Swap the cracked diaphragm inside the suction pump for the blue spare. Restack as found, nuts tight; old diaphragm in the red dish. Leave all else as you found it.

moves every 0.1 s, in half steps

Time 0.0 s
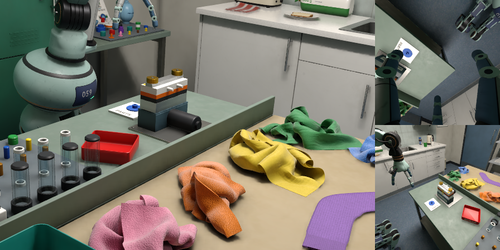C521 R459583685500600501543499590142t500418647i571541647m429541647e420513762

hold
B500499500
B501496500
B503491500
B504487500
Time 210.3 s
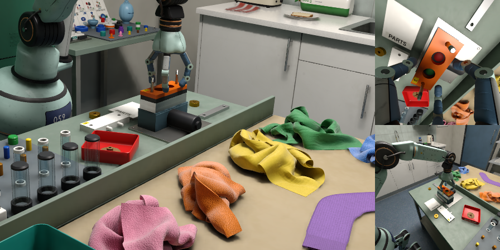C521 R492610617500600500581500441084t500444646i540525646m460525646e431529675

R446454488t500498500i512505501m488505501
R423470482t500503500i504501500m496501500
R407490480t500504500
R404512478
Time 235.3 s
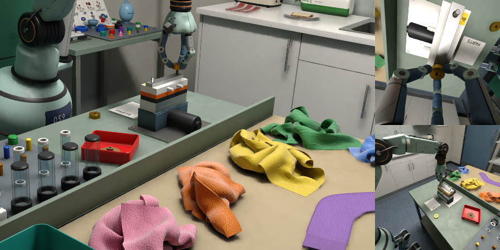C521 R499600630500600500435500576025t500479645i518510646m482509646e430525682

R500502500
hold
R498506501
R500508500
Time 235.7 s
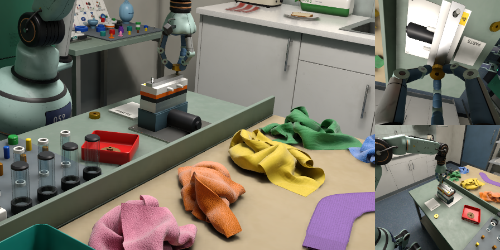C521 R499601631500600500435500576025t500479645i518510646m482509646e430525682

R500510500
R500510500
R500500500
hold
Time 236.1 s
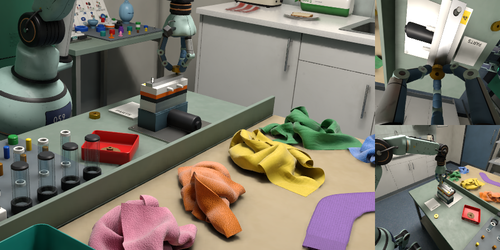C521 R499602631500600500435500576025t500479645i518510645m482509646e430525682

hold
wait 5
R500500500
R501502502
R501504502
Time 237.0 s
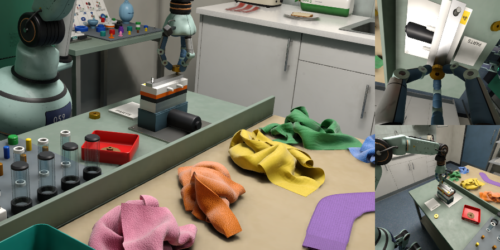C521 R499602631500600500435500576025t500479645i518510645m482509646e430525683

R500508500
R500510500
hold
hold
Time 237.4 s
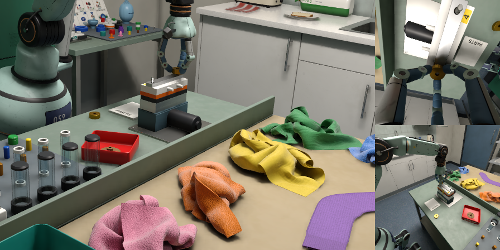C521 R499603631500600500435500576025t500479645i518510645m482509646e430525682

Ri483490491
hold
R500500500500502500500
R500500500500534500500
R500500500500578500500
R500500500500602500500
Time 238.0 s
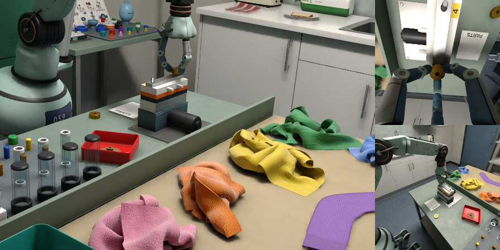C521 R499603631500600500459500591025t500479645i518509645m483510646e430525682

R500500500500608500500
R500500500502610499500
R499500498501612497500
R497500499499614498500
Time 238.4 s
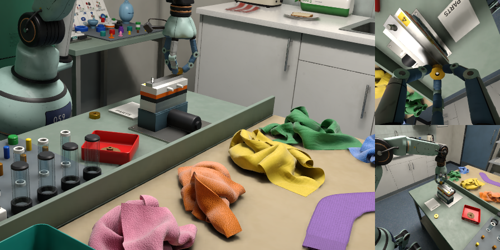C521 R499603631500600500539500592025t500479645i519509645m483510646e430525682

R498500501500612500500
R498500501502610499500
R498500501502608499500t500512495i484491492m515490491
R498500501500578500500t500505498i493496497m507495497
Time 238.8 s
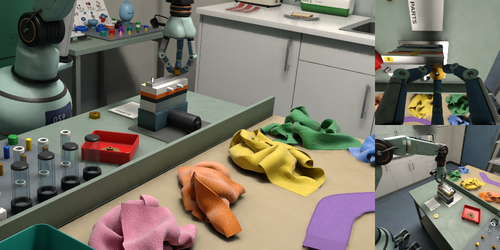C521 R499604631500600500594500533025t500479645i518509645m482510646e430525682

R498500501500534500500t500499500i501500500m499500500
R498500501500508500500t500497500i502501500m498501500
R500500500500500500500t500495500i504502500m497502500
R507498489t500493500i506504500m493504500
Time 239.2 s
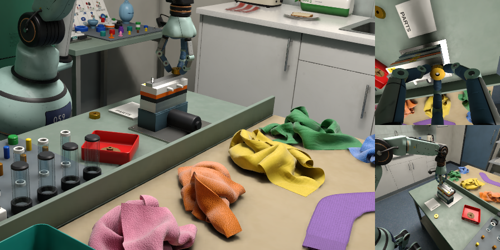C521 R499603631500600500598500518031t500476645i521511646m480511646e430525682

R514496475t500495501m493504500
R524498478t500497501m495503501
R532500494i501502501
R523500510t500499500
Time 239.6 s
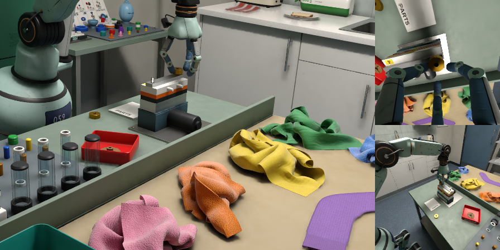C521 R504603627500600500598500518044t500470647i526514646m474515647e434530679

R501500519
R491500527
R493500533t500505499
R501502532t500507499
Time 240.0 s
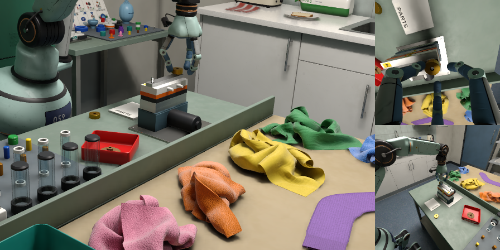C521 R503603631500600499598500519049t500464647i527516647m473515647e433527682

R509500531t500509498
R516500524t500510498
R520500518t500511498
R524500508t500512497
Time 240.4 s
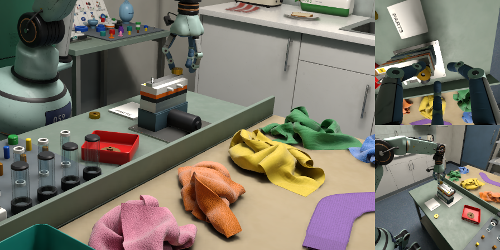C521 R505603637500600500598500518048t500466648i527516647m473515647e433526684

R525502497t500511497
R521502488
R520500480
R514500474t500501500
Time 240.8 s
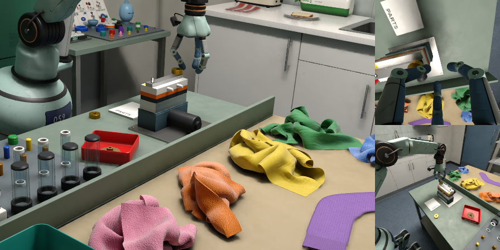C521 R510603635500600500598500518041t500477645i527516647m473515647e437530682

R508500471t500497501
R500500472t500494502
R495500474t500492502
R488500479t500491502i500499499
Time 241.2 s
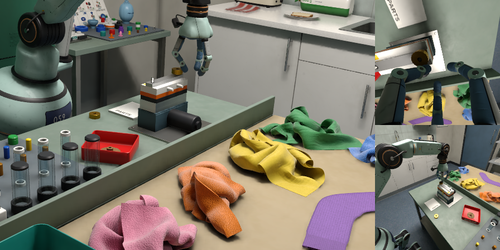C521 R510603630500600500598500518041t500477645i527516647m473515647e438533679

R483500483t500490502
R478500491t500490503
R475500503t500491502
R477502513t500492502
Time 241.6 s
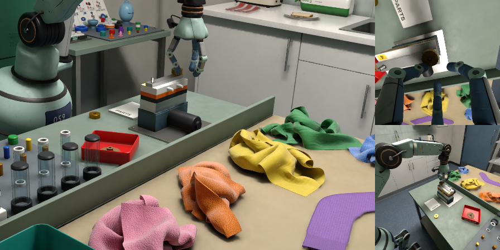C521 R506603627500600500598500519045t500470647i526515646m473515647e436531678

R480502520
R487502528
R492500531t500501500
R499500530t500504499
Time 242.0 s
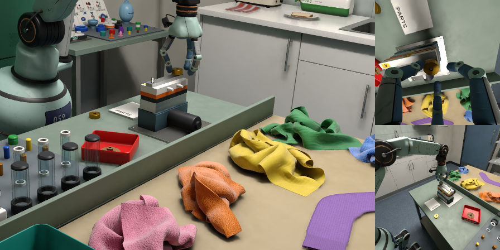C521 R503603632500600500598500519050t500462648i526515646m473515647e433527682

R507500529t500506499
R513500523t500508499
R520500518t500509499
R523500510t500510498
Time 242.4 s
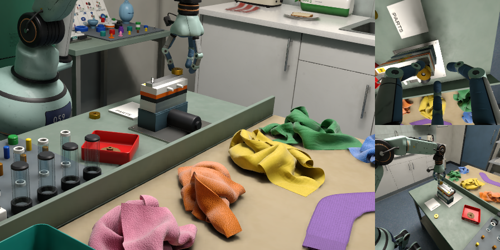C521 R505603637500600500598500518049t500463648i526515646m473515647e433526684

R523500500t500511498
R524502489t500511497
R522500479
R516500468t500505498
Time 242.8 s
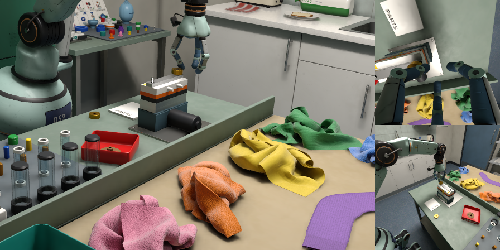C521 R509603637500600500598500518042t500474646i526515646m473515647e437530682

R507500467t500499500
R500500472
R495500476t500495502
R488502481t500494502
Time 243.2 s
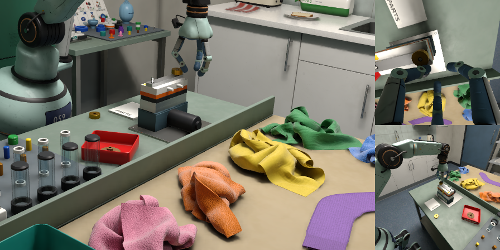C521 R510603629500600500598500518040t500477645i526515646m473515647e438533678

R484500485t500493502
R478500493t500491502
R477500500t500491502
R477500513t500490503
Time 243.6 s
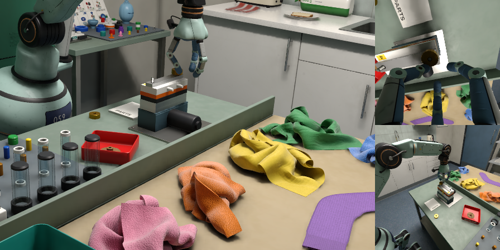C521 R506603627500600500598500519043t500473645i526515646m473515647e436531678

R481500522t500492502
R485502529t500495502
R493500533
R499500532t500503500
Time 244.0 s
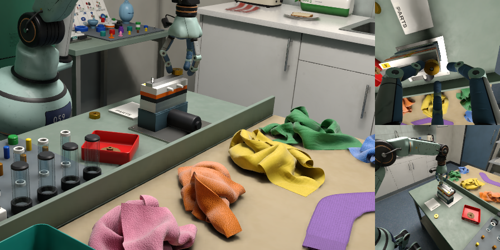C521 R503603631500600499598500519050t500463648i526515646m473515647e433527682

R507500529t500506499
R513500523t500507498
R520500518t500509498
R522500509t500510497
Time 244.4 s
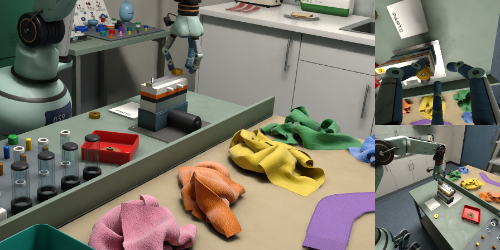C521 R505603637500600500598500518049t500463648i526515646m473515647e433526684

R525500499t500511497
R524500489t500511497
R522500479t500509497
R514500469t500505499
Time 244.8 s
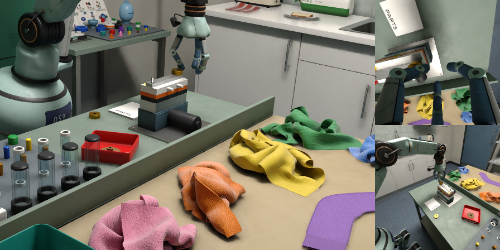C521 R510604636500600500598500518041t500475645i526515646m473515647e437530682

R507498467t500500501
R500500472t500497501
R496502474t500495501
R490502478t500493502
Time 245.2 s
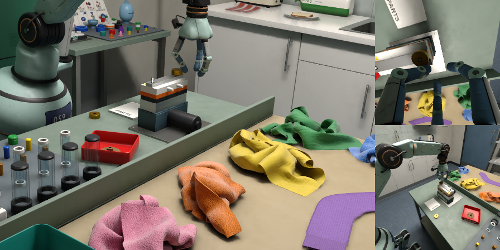C521 R510603630500600500598500518040t500477644i526515646m473515647e438533678

R484500485t500493502
R479498495t500493502
R477500502t500492502
R479500512t500492502
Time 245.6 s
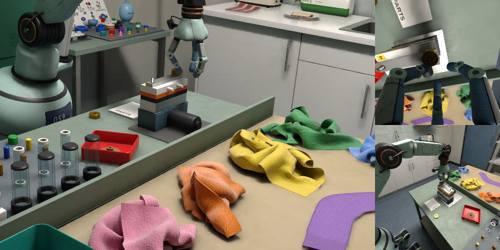C521 R507604627500600500598500519042t500474645i526515646m473515647e436531678

R480500520t500492502
R487502522
hold
Rt500502500
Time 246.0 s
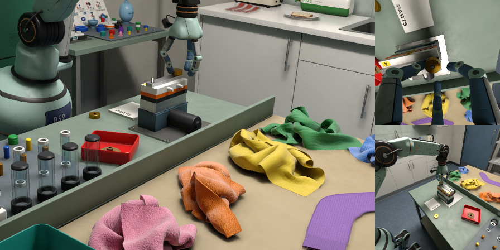C521 R503604629500600499598500519049t500464648i526515646m473515647e434528680

Rt500504500
Rt500505499
R500500513t500507499
R499502526t500507499
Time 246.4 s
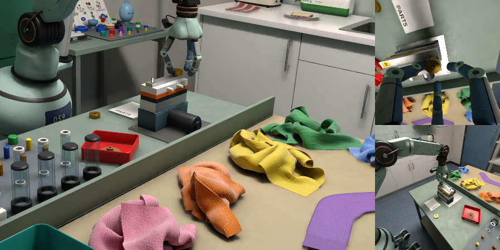C521 R503604630500600500598500519049t500464648i526515646m473515647e433528681

R502502533t500508498
R509500531t500510498
R516500524t500511497
R522500518t500512497
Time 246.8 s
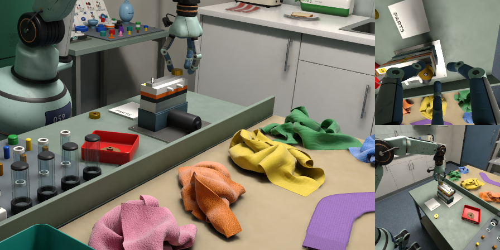C521 R504604636500600500598500518048t500464648i526515646m473515647e433526684

R525500510t500513497
R525500499
R522502490t500505499
R519500482t500502499
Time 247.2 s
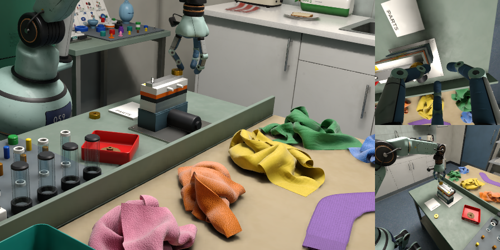C521 R509604637500600500598500518040t500476645i526515646m473515647e436529683

R514500475t500499500
R509500473t500496501
R501502474t500494501
R495502474t500492502
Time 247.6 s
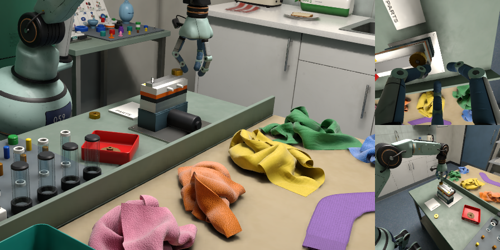C521 R511604632500600500598500518040t500477645i526515646m473515647e438533679

R490500478t500491502
R483500483t500490503
R478500491t500490503
R475500503t500490503
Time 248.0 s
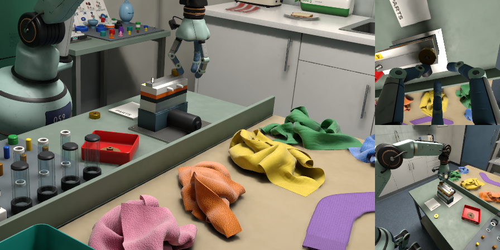C521 R508604627500600500598500518043t500472646i526515646m473515647e437532678

R477502513t500491502
R481502522
R487500528
R492500531t500501500
